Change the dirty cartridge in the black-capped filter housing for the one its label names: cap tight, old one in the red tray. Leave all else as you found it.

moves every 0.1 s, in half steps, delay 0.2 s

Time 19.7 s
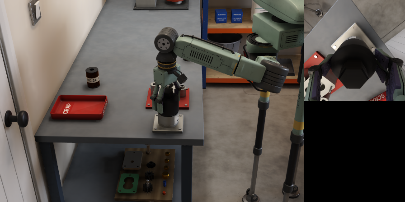C532 R505707575500600500421500438086e590674558

R500500500500604500500e498506498
R500500500500588500500e502494502
R500500500498564500477e504488504
R502500500498534500500
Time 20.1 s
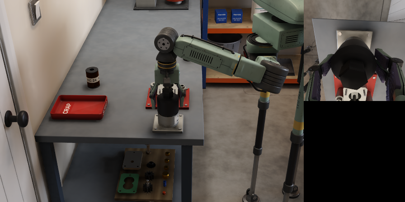C532 R505707575500600501401500512086e590674558

hold
hold
R498500500500494500500
R498500500500476500500
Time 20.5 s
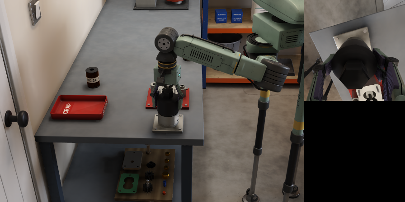C532 R506707575500600500406500534077e590673558

R498500500500452500500e505484506
R498500500500424500500
R498500500500400500500e511466513
R498498500500390500500
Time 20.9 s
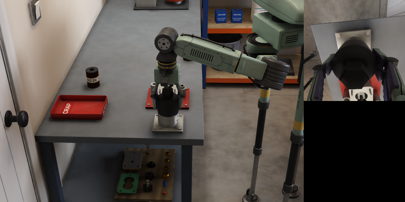C532 R506707575500600500401500510076e591671559

R498498500500390500500
R498498500500390500500e503486506
R498498500500388500500e500500500
R498498500500388502500e500500500
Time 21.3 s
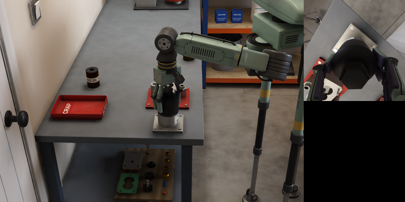C532 R506707575500600500423500436076e593665561

R498498500500386502500e498500500
R496498500500386500500e498498500
R496496500500390500500e498500500
R498496500498388500500e500498502
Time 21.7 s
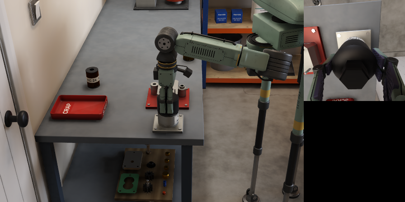C532 R506707575500600500495500400076e593665561

R498496500498388502500e500500500
R498496498498390500500e500496502
R498496498498390500500e498498500
R498496498498388500500e498496502
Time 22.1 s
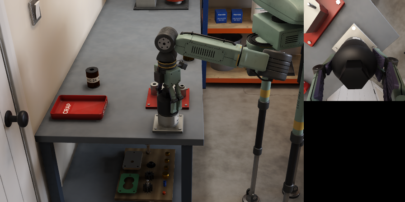C532 R506707575500600500570500428076e593665561

R498496498498388500500e498496502
R498494498498388500500e498496502
R498494498498390500500e498498500
R498494498500388500500e498494502
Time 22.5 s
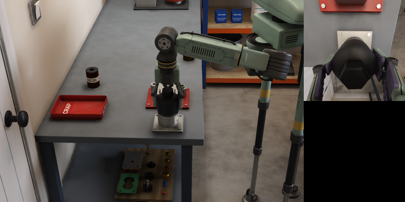C532 R506706575500600500600500502076e593665561

R498494498500394500500
R498494500500412500500
R500494500500436500500
R500494500500464500500
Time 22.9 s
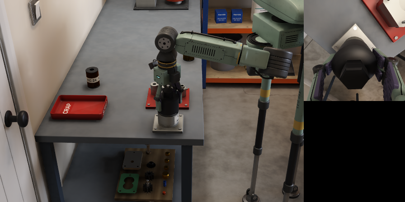C532 R505706575500600500574500567076e593663562

hold
R500494500500498500500
hold
R500500500
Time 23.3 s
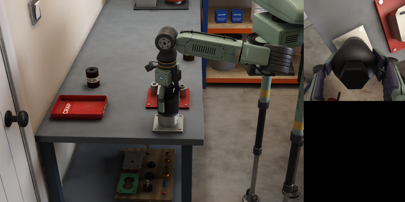C532 R505706575500600500551500586076e594661563

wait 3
R500496500500500500510
R500494500
R500494500500502500500
R500498500500508500500
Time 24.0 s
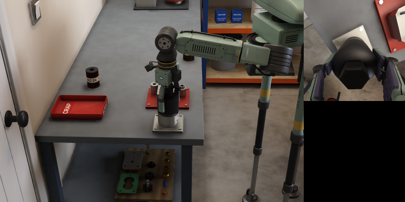C532 R505706575500600500551500586078e594661563

R498502500500526500500
R500502500500548500500
R500500500500576498500e491524489
R500500500500596498500
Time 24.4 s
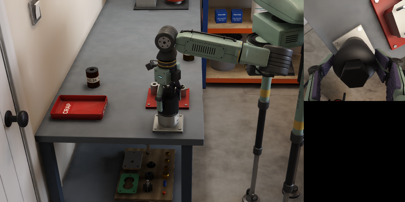C532 R505706575500600500562500578087e594662563

R500500500500606500500e489534487
R500502500500608500500
R500500500500608500500e489532489
R500502500500608500500e491522493
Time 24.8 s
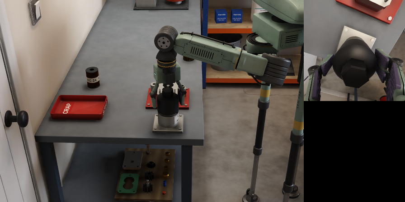C532 R505706575500600500598500517086e591668560

R500502500500608500500e498500500
R500500500500610500500
R500500500498608500500e500494502
R500502500500610500500e500498500
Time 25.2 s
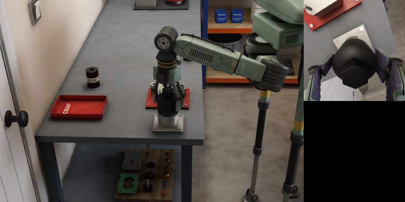C532 R505706575500600500580500440087e590673558

R500500500500608500500e500494502
R500502500500606500500e500500500
R500500500500608500500e498506498
R500500500500608500500e500500500
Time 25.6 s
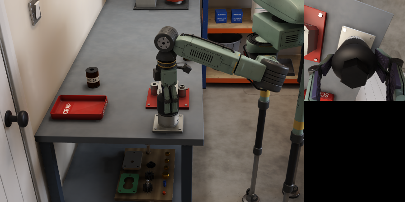C532 R505706575500600500511500401086e590673558

R500500500500606500500e498502500
R500500500500608500500e502494502
R500502500500610500500e500500500
R500500500498610500500e502498500
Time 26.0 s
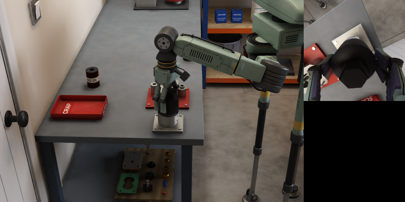C532 R505706575500600500436500423086e590673558

R500502500500608500500e500500500
R500500500500604500500e498506498
R500500500500586500500e502496502
R500500500500564500477e504488504
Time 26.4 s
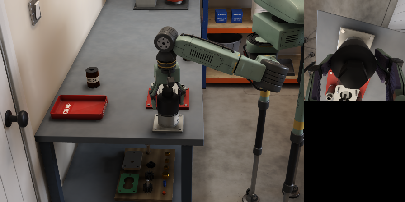C532 R505706575500600500401500485086e590673558

R500500500500534500500
R500500500500512500500
hold
R498500500500494500500
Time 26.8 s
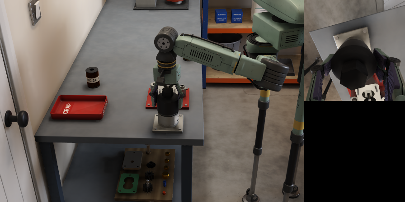C532 R505706575500600500406500533078e590672558

R498500500500476500500
R498500500500452500500e506484505
R498500500500422500500
R498500500498398500500e511466513
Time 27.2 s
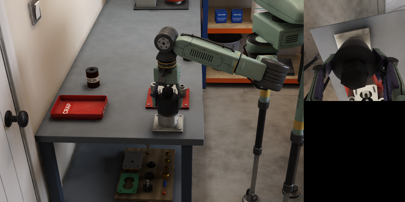C532 R506706575500600500403500522076e590672558

R498500500498392500500e514460517
R498498500500390500500e507476509
R498498500500388500500e502490504
R498498500500388500500e500498500
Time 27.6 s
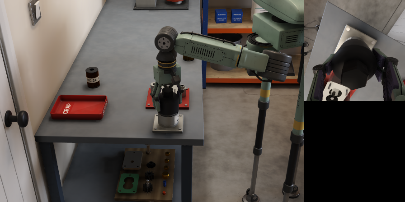C532 R506706575500600500412500452076e592665561

R498498500500386500500e500498502
R498498500498388500500e498500500
R498498500498388500500e500498502
R498498500498390500500e498500500
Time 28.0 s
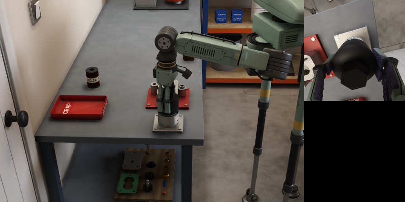C532 R506706575500600500476500403076e593664561

R498496500498390500500
R498496500498392500500e500498500
R498496500498388500500
R498496498498390500500e498500500
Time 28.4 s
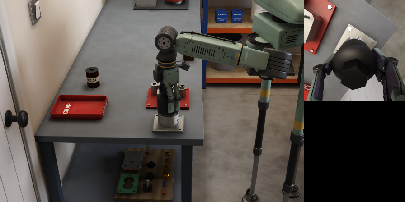C532 R506706575500600501554500416076e593664562

R498496498498388500500e498498502
R498496498498388500500e496500500
R498494500500392500500e498496502
R498494500500392500500e496498502
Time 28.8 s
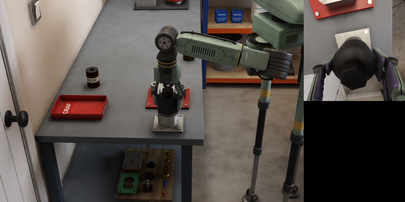C532 R506706575500600500599500484076e593664562

R498494500500388500500e498496502
R498494500500394500500
R498494500500414500500
R500496498500436500500
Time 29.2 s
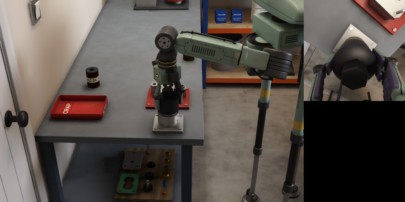C532 R505706575500600500580500560076e593664562

R500498498500466500500
hold
R500500500
R502500500500500500500
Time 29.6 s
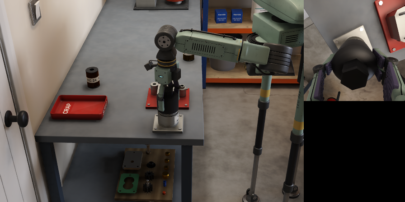C532 R505705575500600500550500586076e594660563

R502496500500502500500
R500474500500520500500e497490506
R498448500500538500500
R498426502500556500500
R494422505500568500500
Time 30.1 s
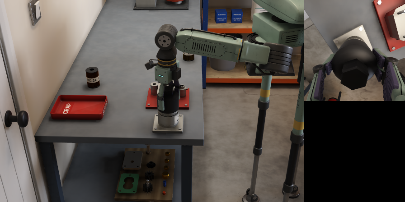C532 R505703575500600500555500583076e594659564

R481438512500578498500e459496510
R465464517498578498500e449504508
R450484524498584500500e436512508
R444502529500586500500e434520508
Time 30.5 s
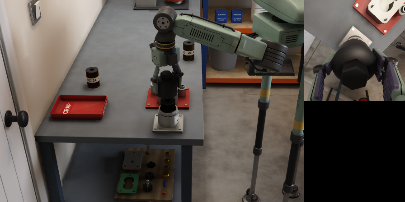C532 R504688576500600501588500548076e588658565

R438508531500588500500e431522512
R436510532500588500500e431522516
R438510531500588500500e433520520
R440512531500588502500e438520521
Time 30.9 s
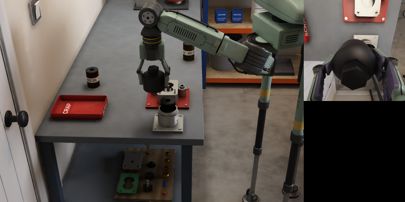C532 R492687582500600500599500485076e573662568

R440516531500588502500e440522523
R442526529498586502500e446522523
R452550524498586502500e459536510
R464576519500582500500e482536498
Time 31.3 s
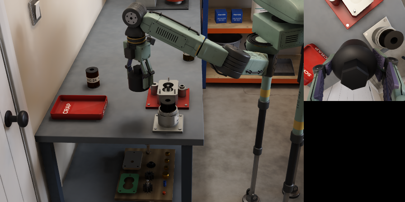C532 R479689588501600501569500428076e559666573

R481594510500566500500e503530486
R494600503500550500500e512538477
R500582500502536502500e512542475
R500560500502524502500e505532484
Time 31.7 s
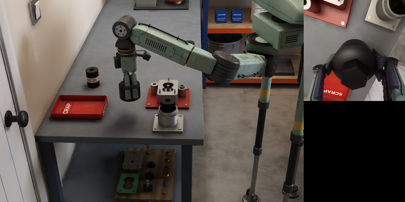C532 R470705593501600499517499401076e553673573

R500530500500512500500
R502510500
hold
R500498500500500500500
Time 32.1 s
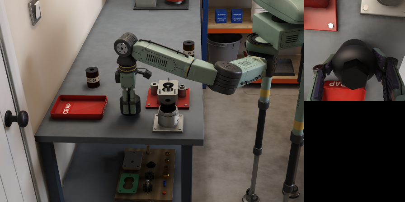C532 R470718593500600500498500400076e555680569

hold
R500500500
R502514498
R500528498
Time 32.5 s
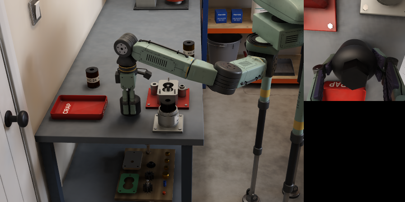C532 R470718593500600500497500400076e555680569

R500526500
R500514500
R500506500
hold
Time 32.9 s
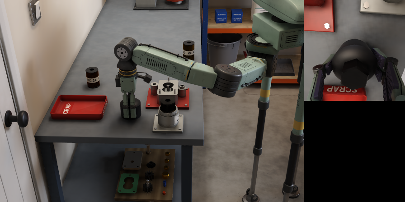C532 R470723592500600500498500400076e555683569

hold
R500500500
hold
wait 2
R500500500500500500514
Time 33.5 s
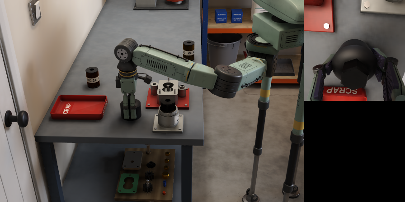C532 R470723592500600500498500400076e555683568

hold
hold
hold
hold
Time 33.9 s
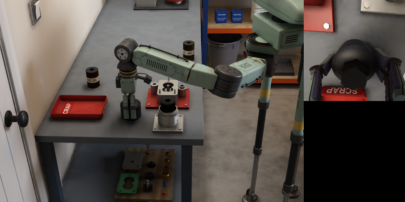C532 R470723592500600500498500400087e555683568

hold
R500490500500502500508
R500468500
R500438500498504502500
R500406500498508502500e496450520
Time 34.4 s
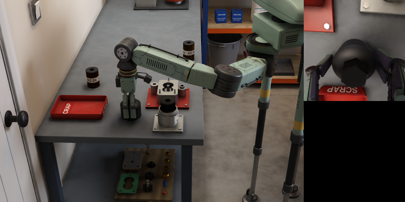C532 R470722592500600500497500400094e555683568

R506392497496518504492e502442520
R522400494491540509500e524454504
R537424489485562513500e545468486
R547456484481572514500e562486471
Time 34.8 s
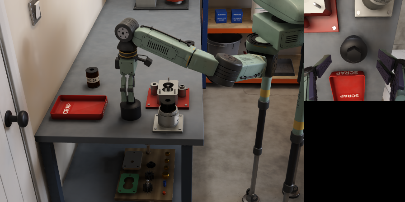C532 R471701592497600498486497401098e555674572

R553478483477578512500e567502464
R553488483473578510500e569510464
R553490483469578509500e569514466
R555490483466578505500e570514470
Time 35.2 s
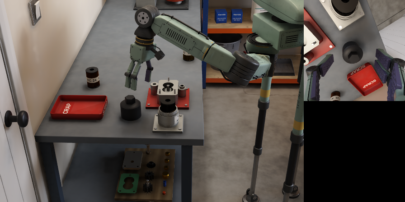C532 R482693589483598488438480425090e567670567

R555490483466576503500e570516474
R553490483462574501500e576508479
R553490483458572500500e589490488
R553492483456572498500e587496490
